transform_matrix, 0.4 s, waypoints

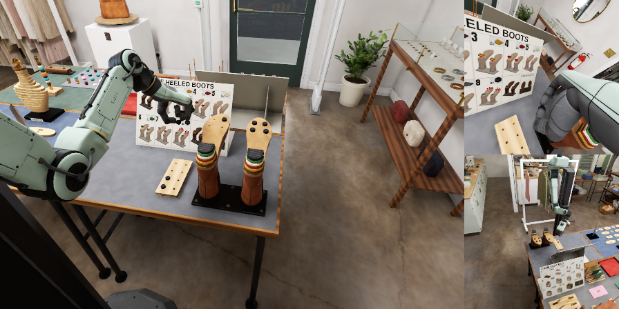R 59 589 223, 0 0 -100, 69 73 0, 4, tips 22 38 129, 24 69 131, 8 54 76, -13 52 68. Base. Camera 500 -42 714, -27 71 -65, 93 36 1
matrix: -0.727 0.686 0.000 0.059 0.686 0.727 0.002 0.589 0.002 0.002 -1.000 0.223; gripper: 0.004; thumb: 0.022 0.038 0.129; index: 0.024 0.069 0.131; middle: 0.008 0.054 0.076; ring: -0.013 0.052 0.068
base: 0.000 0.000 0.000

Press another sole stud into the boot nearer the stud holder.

matrix: -0.722 0.692 0.000 0.089 0.692 0.722 0.001 0.610 0.000 0.001 -1.000 0.268; gripper: 0.000; thumb: 0.022 0.046 0.125; index: 0.025 0.061 0.127; middle: 0.008 0.053 0.077
